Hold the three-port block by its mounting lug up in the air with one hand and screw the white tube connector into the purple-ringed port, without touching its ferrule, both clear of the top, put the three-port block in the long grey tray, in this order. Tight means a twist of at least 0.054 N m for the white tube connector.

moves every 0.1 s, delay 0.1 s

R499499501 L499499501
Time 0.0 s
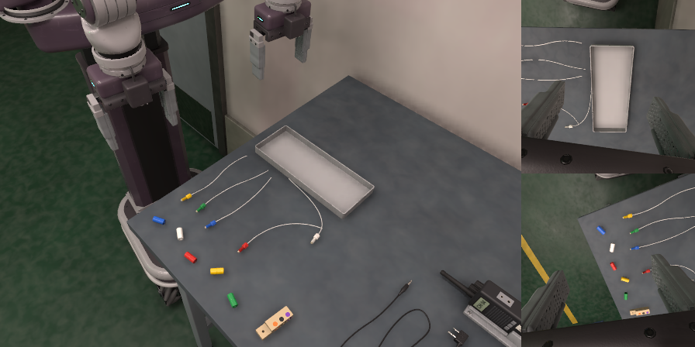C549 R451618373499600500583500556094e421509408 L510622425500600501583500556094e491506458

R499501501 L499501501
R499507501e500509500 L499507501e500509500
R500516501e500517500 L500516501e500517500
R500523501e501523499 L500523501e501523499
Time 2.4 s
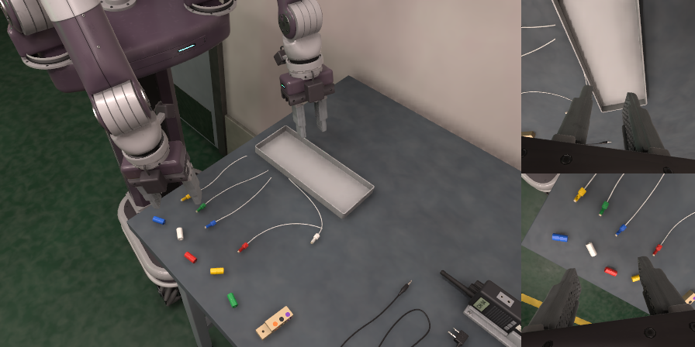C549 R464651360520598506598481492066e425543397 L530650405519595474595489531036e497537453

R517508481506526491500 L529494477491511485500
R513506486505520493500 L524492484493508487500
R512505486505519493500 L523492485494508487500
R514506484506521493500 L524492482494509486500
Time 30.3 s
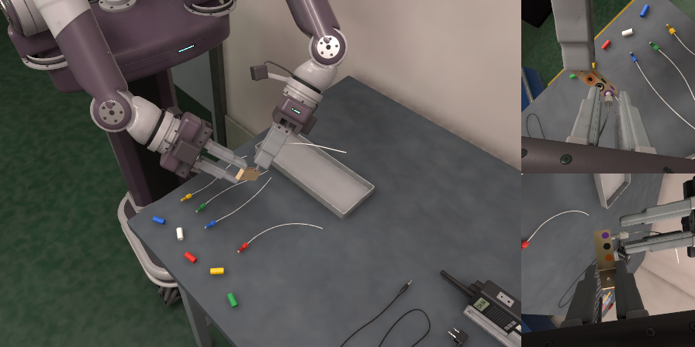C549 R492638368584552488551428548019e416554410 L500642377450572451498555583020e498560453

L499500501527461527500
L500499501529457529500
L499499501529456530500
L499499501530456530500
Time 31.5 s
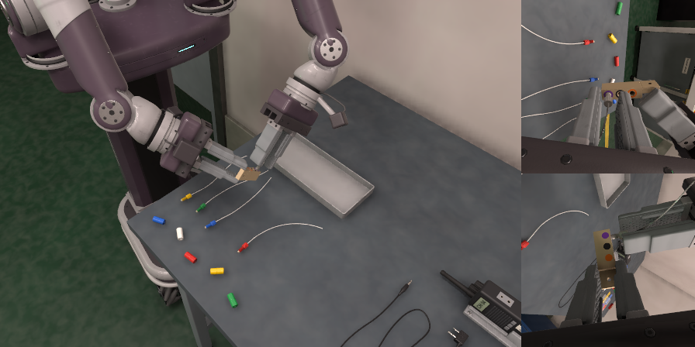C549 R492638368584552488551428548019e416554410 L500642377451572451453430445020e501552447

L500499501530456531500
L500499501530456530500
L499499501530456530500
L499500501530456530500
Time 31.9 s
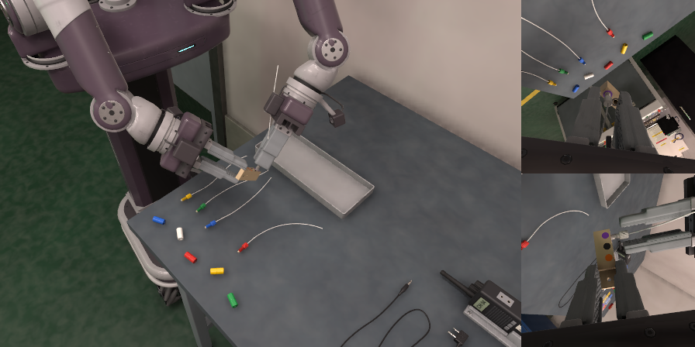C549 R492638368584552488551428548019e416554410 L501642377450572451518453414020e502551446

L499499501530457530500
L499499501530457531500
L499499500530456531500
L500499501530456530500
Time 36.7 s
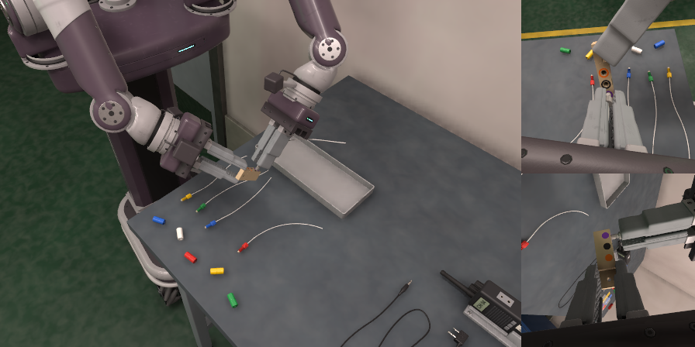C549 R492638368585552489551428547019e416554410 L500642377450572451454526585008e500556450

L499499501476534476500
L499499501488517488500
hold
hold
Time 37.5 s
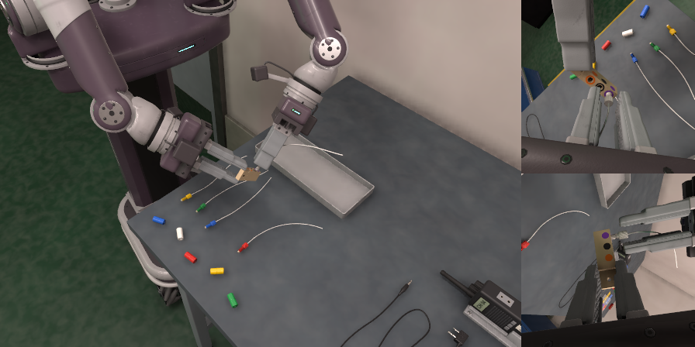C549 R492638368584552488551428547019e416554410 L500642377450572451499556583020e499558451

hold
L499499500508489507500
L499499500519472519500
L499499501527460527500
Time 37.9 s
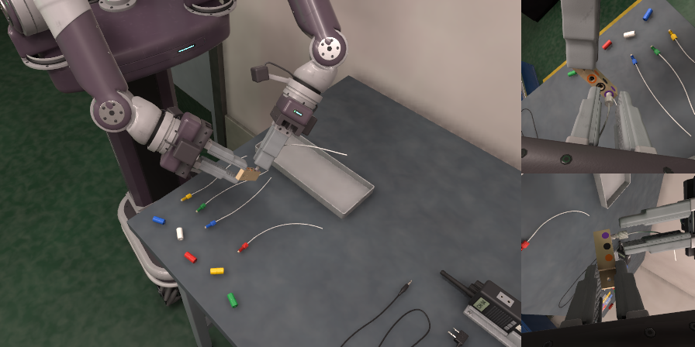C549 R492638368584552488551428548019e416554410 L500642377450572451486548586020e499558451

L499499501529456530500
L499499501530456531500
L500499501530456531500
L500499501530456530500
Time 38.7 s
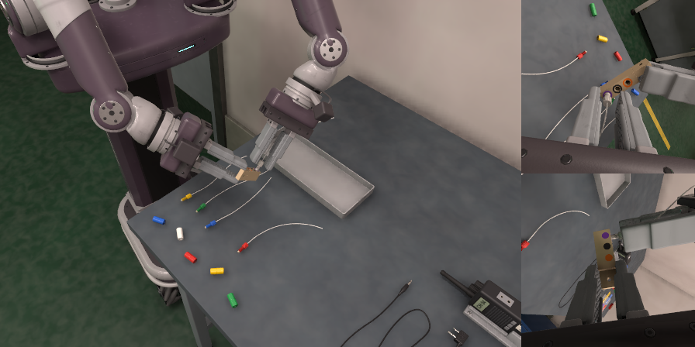C549 R492638368584552488551428548019e416554410 L500642377450572451419441497020e501552447

L500499500530456530500
L499499500530456530500
L499499501529456530500
L499499501530456530500
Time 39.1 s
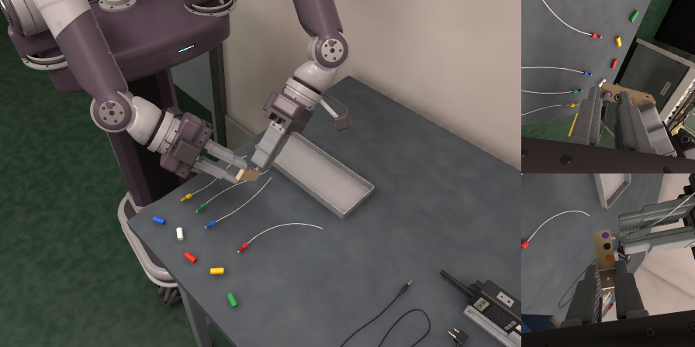C549 R492638368584552488551428548019e416554410 L500642377450572451481436425020e503550445

L499499501530456530500
L499499501530457530500
L499499501530456531500
L500499501530456531500
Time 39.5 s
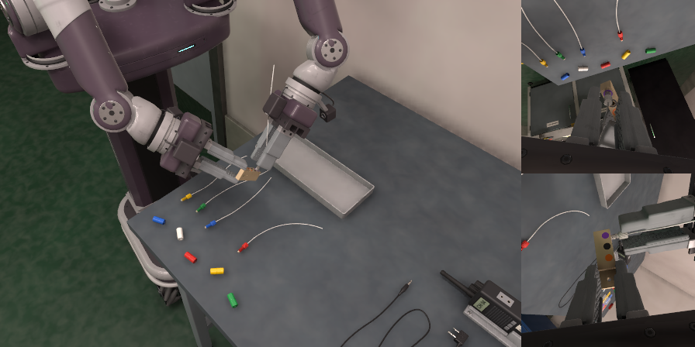C549 R492638368584552488551428548019e416554410 L500642377450572451554482418020e503549444

L500499500530456530500
L499500501530456530500
L499499501530456530500
L499499501530456531500
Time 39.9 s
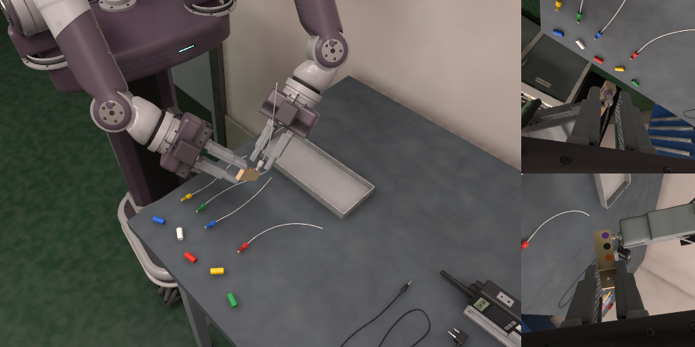C549 R492638368584552488551428548019e416554410 L500642377451572451586533462020e504548444

L499499500530456531500
L499499500530456531500
L499499501530456531500
L500499501530456530500
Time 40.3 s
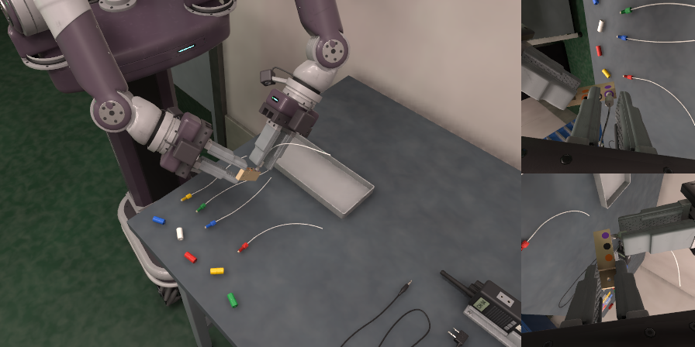C549 R492638368584552488551428548019e416554410 L500642377450572451555570546020e504547443

L500499501530456530500
L499499501522467523500
L499500501510484511500
hold
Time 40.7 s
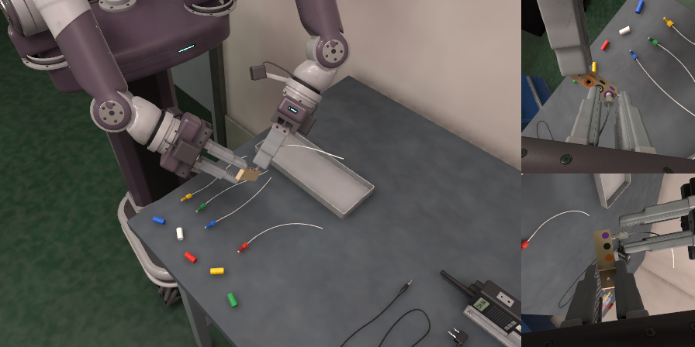C549 R492638368584552488551428548019e416554410 L500642377450572451506559581020e505547442

L499499501500500500500
hold
hold
L500499500500500500480
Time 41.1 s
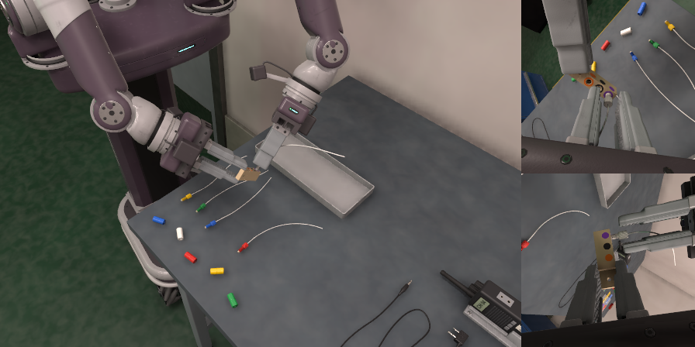C549 R492638368584552488551428548019e416554410 L500642377450572451505559581020e505547442

hold
hold
L499499501
hold
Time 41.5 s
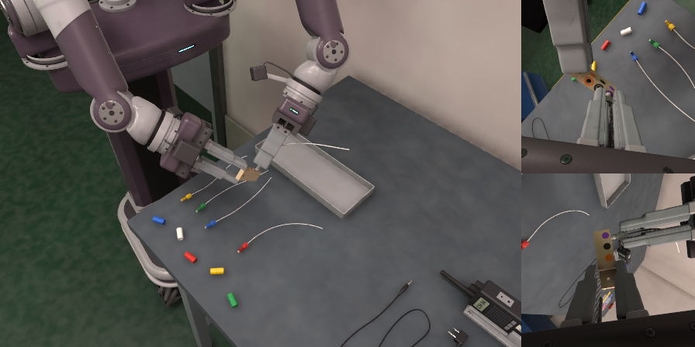C549 R492638368584552488551428547019e416554410 L500642377450572451505558581008e505547442

L499499501492511492500
L499499501481528480500
L499499501473540473500
L499499501470544470500
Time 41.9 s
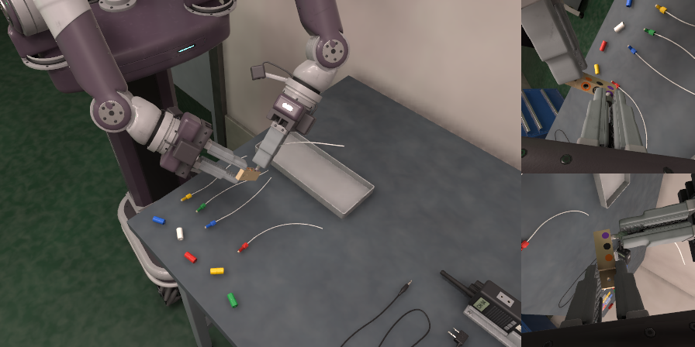C549 R492638368585552488551428547019e416554410 L500642377451572451535568564008e505547442

L499499501470544470500
L499499500470544469500
L499499500470544469500
L499499501470544469500
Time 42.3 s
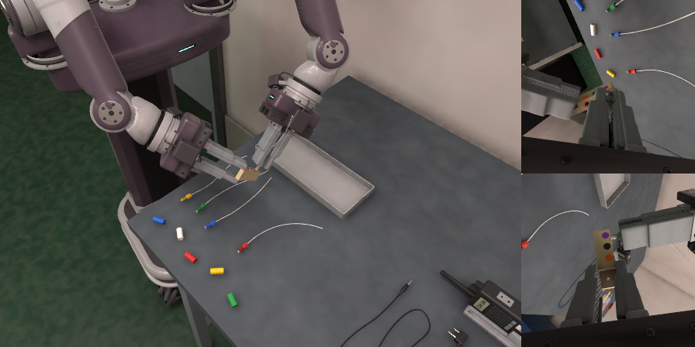C549 R492638368585552488551428547019e416554410 L500642377450571451583555495008e504548443

L499499501470544469500
L499499501470544469500
L500499500470543470500
L499499500470543470500
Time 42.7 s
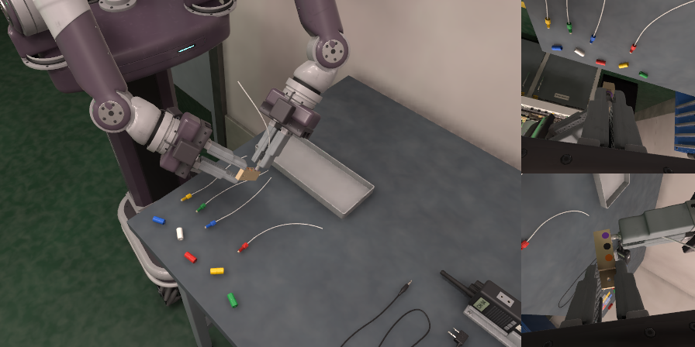C549 R492638368585552489551428548019e416554410 L500642377450572451570501429008e504548444

L499499501469544469500
L499499501469544469500
L499499501470544470500
L499499500470543470500
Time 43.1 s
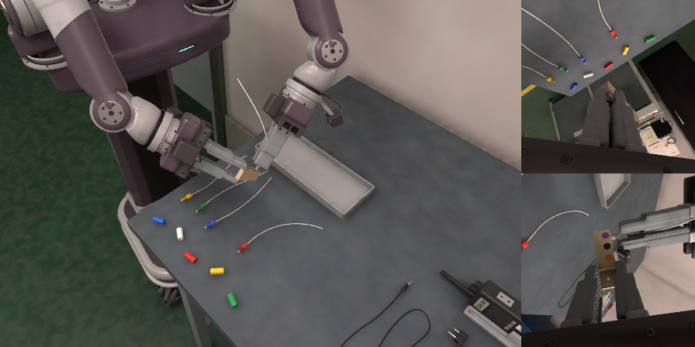C549 R492638368585552489551428548019e416554410 L500642377450572452496442419008e503550445

L499499500469544469500
L499498501469544469500
L499498501470544470500
L499499501470544470500
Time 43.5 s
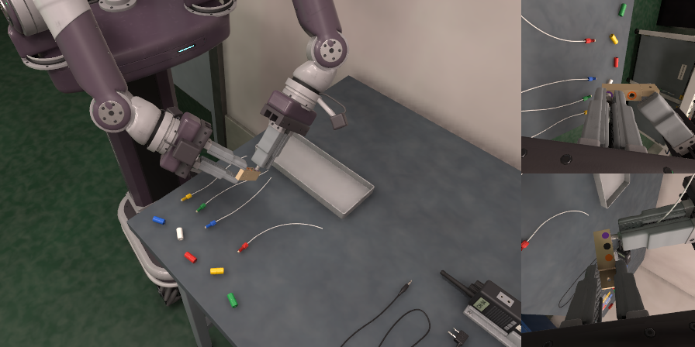C549 R492638368585552489551428547019e416554410 L500642377450572451430433473008e502551446

L499499501470545469500
L500499501470544470500
L499499500470544470500
L499499500470543470500
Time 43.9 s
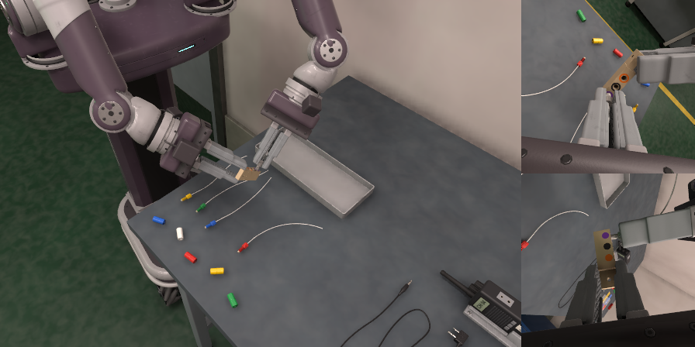C549 R492638368585552489551428548019e416554410 L500642377450572451414467540008e501552447

L499499501470544469500
L499499501470544470500
L499499501470544470500
L500499501469544470500
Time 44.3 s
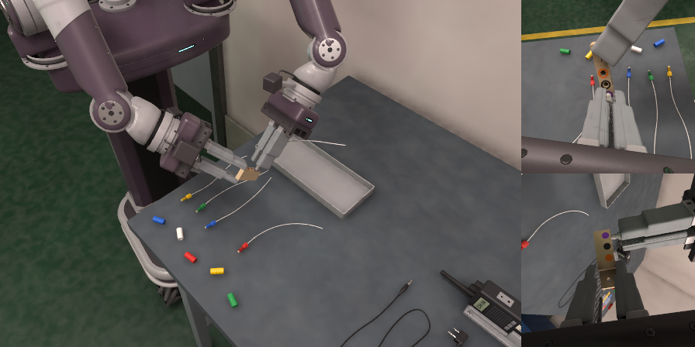C549 R492638368585552489551428548019e416554410 L500642377450572452455526585008e500554448

L500499501477533477500
L500499501489516489500
Re500499500 Le496509505
hold
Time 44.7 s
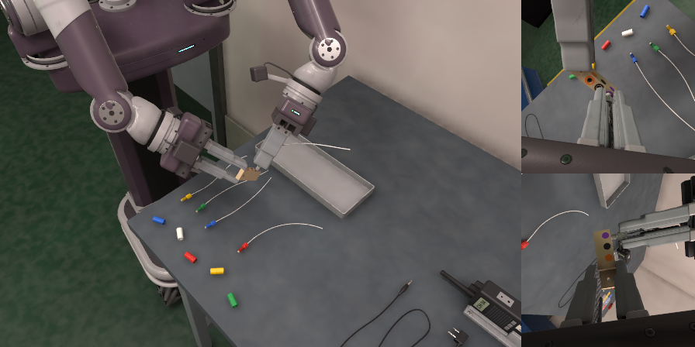C549 R492638368585552488551428548019e416554410 L500643377450572451499556583008e499558451

hold
L499498500
hold
hold
L499499501499500500512
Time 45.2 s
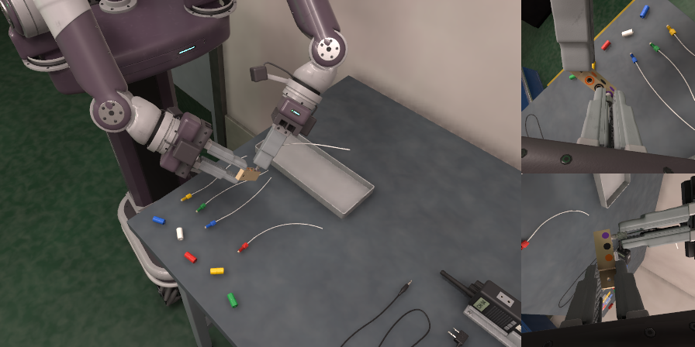C549 R492638368585552488551428548019e416554410 L500643377450572452499555583008e499559451

hold
hold
L500499501
L500499501503496503500
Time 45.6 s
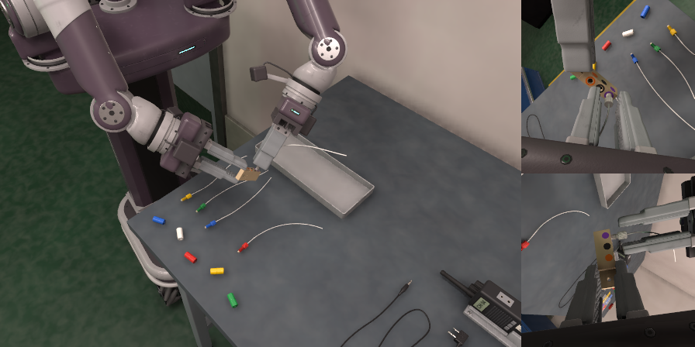C549 R492638368584552488551428548019e416554410 L500642377450571451499556583020e499559451

L500499501514480513500
L499499501524465524500
L499499501529458529500
L499500501530456530500
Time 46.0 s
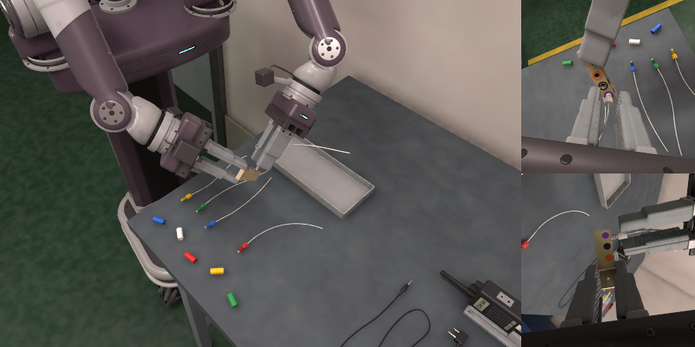C549 R492638368584552488551428548019e416554410 L500642377450572451460531586020e499557450

L499499500530456530500
L499499500529456530500
L499499501530456530500
L499499501530455531500
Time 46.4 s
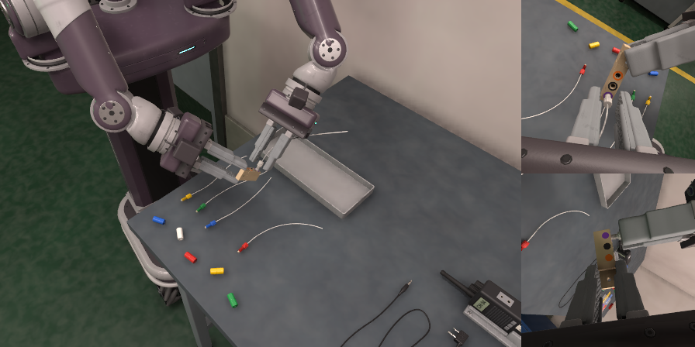C549 R492638368584552488551428548019e416554410 L500642377450572451414464535020e501554448

L499499501530455531500
L500499501530456530500
L500500501530457530500
L500499501530457530500
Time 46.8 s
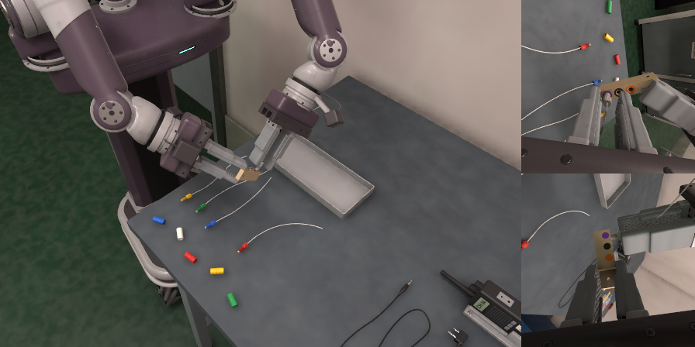C549 R492638368584552488551428548019e416554410 L500642377450572451439431460020e502552446

L499499501530456530500
L499499501530456530500
L499500501530456530500
L499499500530456530500
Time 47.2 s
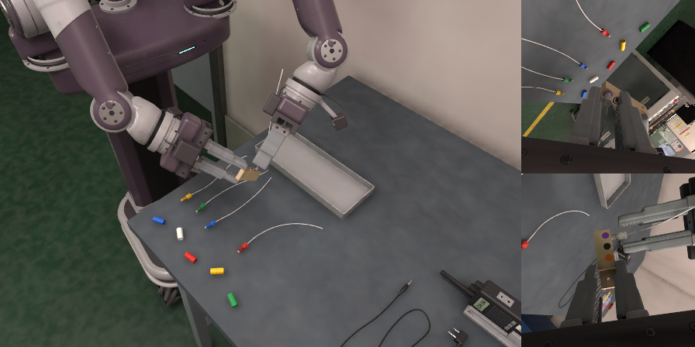C549 R492638368584552488551428548019e416554410 L500642377450572451500444417020e502551446

L499499500530456530500
L499499501530456530500
L499500501530456531500
L500499501530456530500
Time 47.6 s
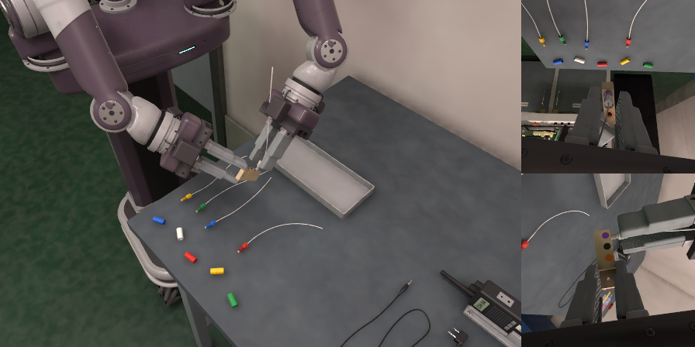C549 R492638368584552488551428548019e416554410 L500642377450572451573504432020e503549444

L500499501530456531500
L499499501530456530500
L499500501530457530500
L499499501530456530500
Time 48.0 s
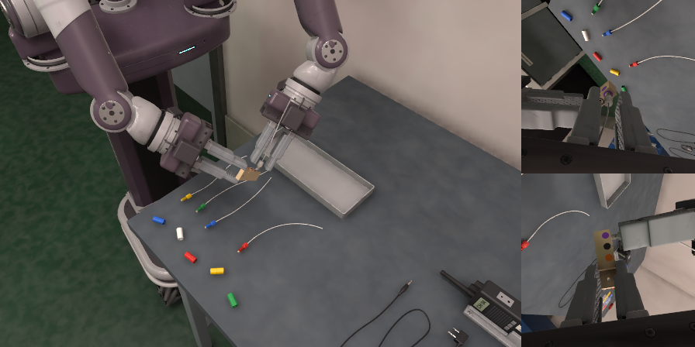C549 R492638368584552488551428548019e416554410 L500642377451572451582557500020e504548443

L499499501529456531500
L499499501529456530500
L500499501530456530500
L499499501527461528500
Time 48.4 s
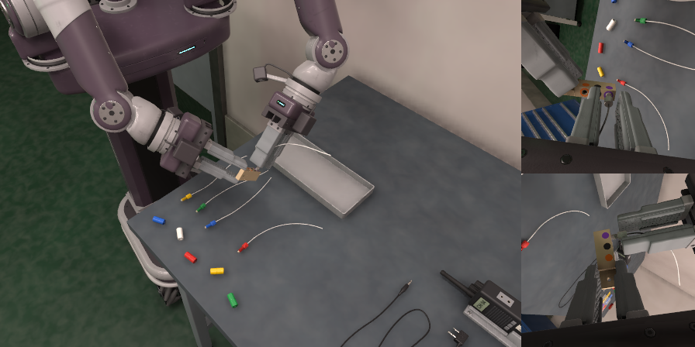C549 R492638368584552488551428548019e416554410 L500643377451572451531567568020e504547443

L499499500516475518500
L499499500506491506500
hold
hold
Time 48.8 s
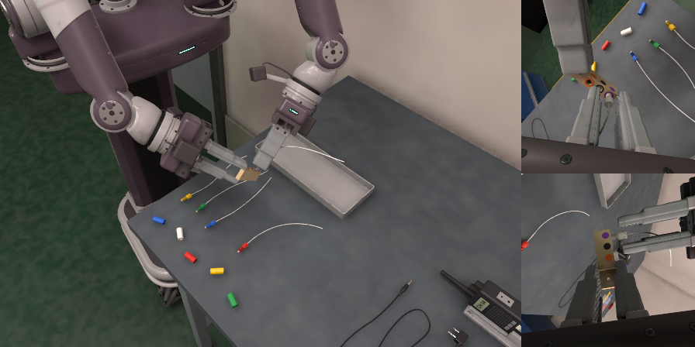C549 R492638368584552488551428548019e416554410 L500642377450572451505558581020e504547442

L500499501499500500480
hold
hold
L499499501
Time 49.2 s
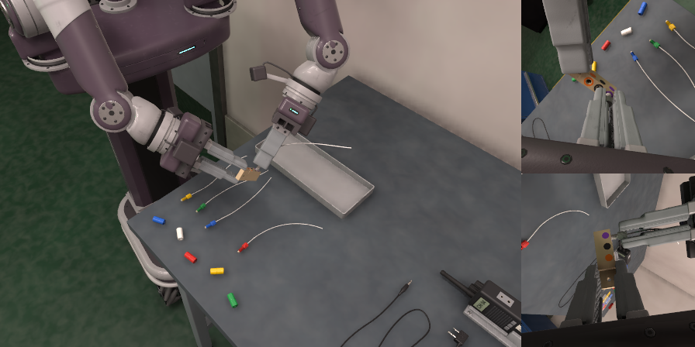C549 R492638368585552488551428547019e416554410 L500642377450572451504559581008e504547443

hold
L499499501493511492500
L499499501481528480500
L499499501473540473500
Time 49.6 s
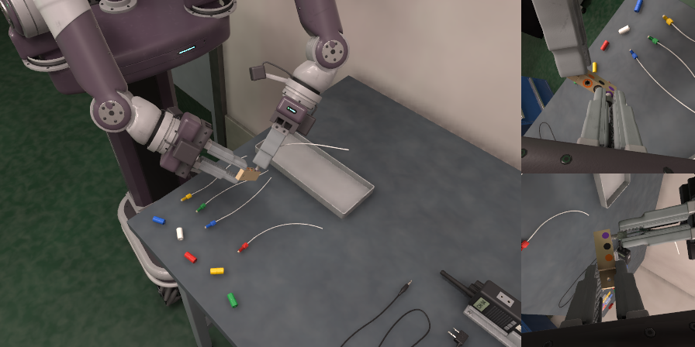C549 R492638368585552488551428547019e416554410 L500642377450572451518564575008e504547443

L499499501470544470500
L499499500470544469500
L499499500470544469500
L499499501470544469500
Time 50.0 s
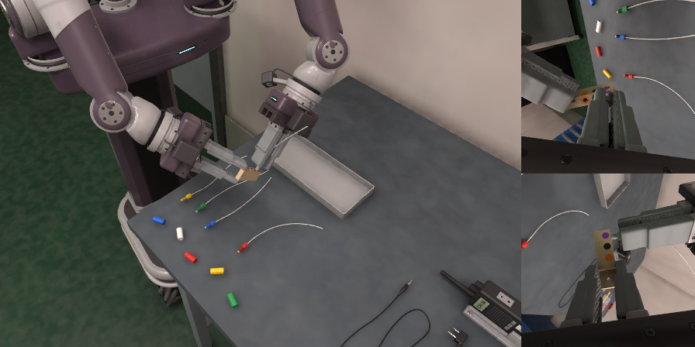C549 R492638368585552488551428547019e416554410 L500643377450572451577563514008e504548443

L499499501470543470500
L499499501470544470500
L500499500470544469500
L499499500470544469500
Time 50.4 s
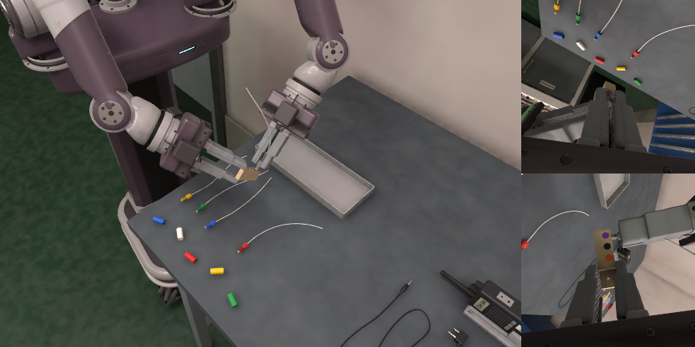C549 R492638368585552488551428547019e416554410 L500642377450571451575509435008e504549444

L499499501470543469500
L499499501469544469500
L499499501470543470500
L499499500470543470500
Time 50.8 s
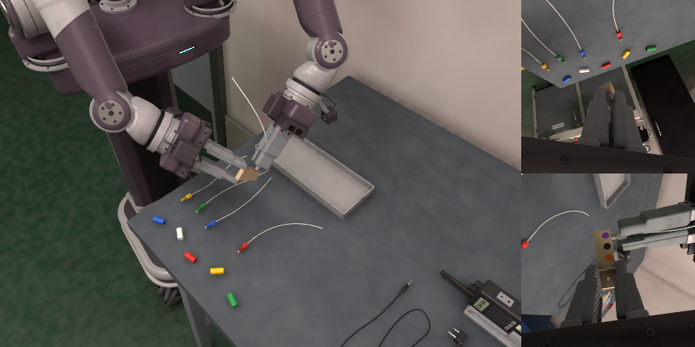C549 R492638368585552489551428548019e416554410 L500643377450572451515452414008e503550445

L499499500470544469500
L499499501470544469500
L499499501470544469500
L499499501469545470500
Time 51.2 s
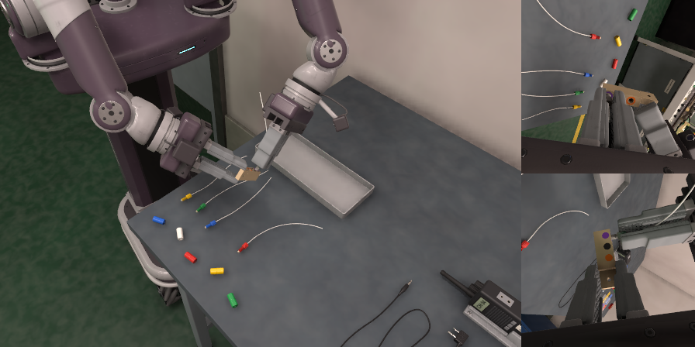C549 R492638368585552489551428548019e416554410 L500643377451572451451431447008e502551445

L499499501470544470500
L499499501470543470500
L499499500470544469500
L499499501470544470500
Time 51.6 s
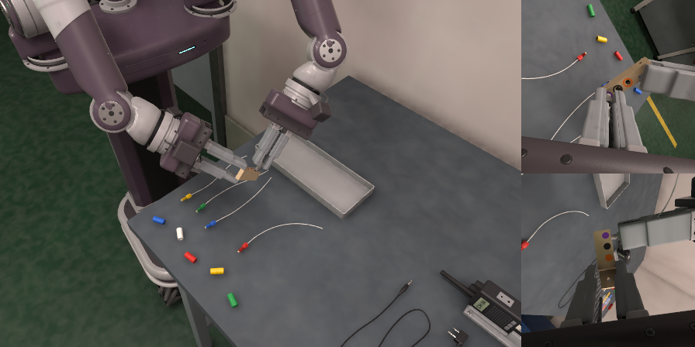C549 R492638368585552489551428548019e416554410 L500643377450572451414454521008e501552447

L499499501470544469500
L500499501470544470500
L499499500470544470500
L499499501470543470500
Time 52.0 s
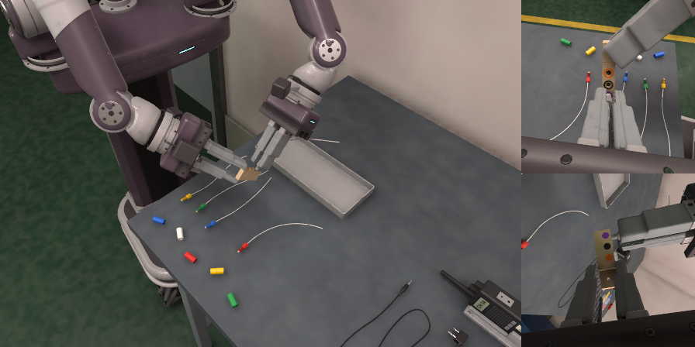C549 R492638368585552489551428548019e416554410 L500643377450572452440512579008e500554448

L499499501470543469500
L499499501477533477500
L500499500489516489500
hold
